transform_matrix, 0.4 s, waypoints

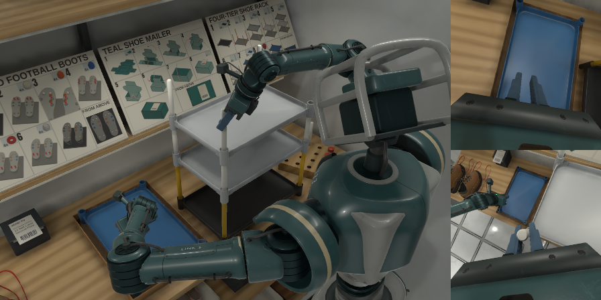R 450 48 506, 41 29 -86, 57 -82 -1, 15. L 589 305 158, 54 -2 -84, -3 -100 1, 18. Base. Camera -271 666 1127, 60 -52 -60, -66 -75 -1
right matrix: 0.713 0.568 0.411 0.450 0.488 -0.823 0.290 0.048 0.503 -0.006 -0.864 0.506; gripper: 0.015
left matrix: 0.839 -0.033 0.542 0.589 -0.024 -0.999 -0.023 0.305 0.543 0.006 -0.840 0.158; gripper: 0.018
base: 0.000 0.000 0.000

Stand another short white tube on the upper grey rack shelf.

right matrix: 0.713 0.568 0.411 0.450 0.489 -0.823 0.290 0.048 0.503 -0.006 -0.864 0.503; gripper: 0.000
